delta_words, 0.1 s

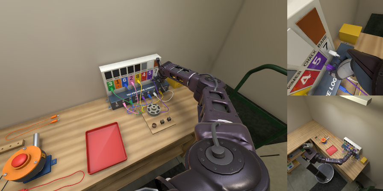R 72 508 651, -69 67 27, 69 50 52, 3, tips 15 28 104, 13 49 105, 6 38 53, -8 36 47, -19 35 42. Base. Head -37 46. Camera 637, 1 71 70, 100 -1 0

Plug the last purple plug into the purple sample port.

R left 1 away 3 close 3t501508497i501492497m500500501r500500501l500500500 B500500500
